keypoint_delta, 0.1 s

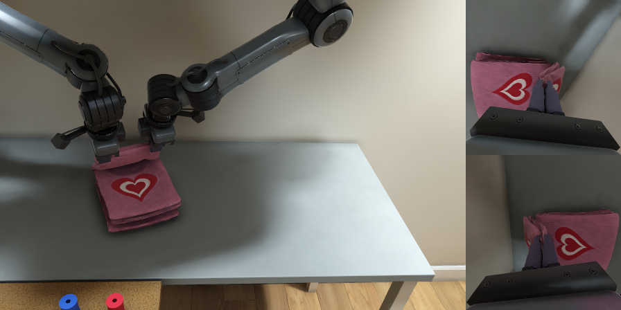R -162 545 802, -21 88 42, 40 47 -79, 7. L -275 545 745, -21 88 42, -40 -47 79, 7. Base. Camera 1476, 4 57 82, 100 -6 0

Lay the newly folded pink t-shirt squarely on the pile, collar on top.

R508515482497496505493493513 L508514482497496505493493513 B500500500
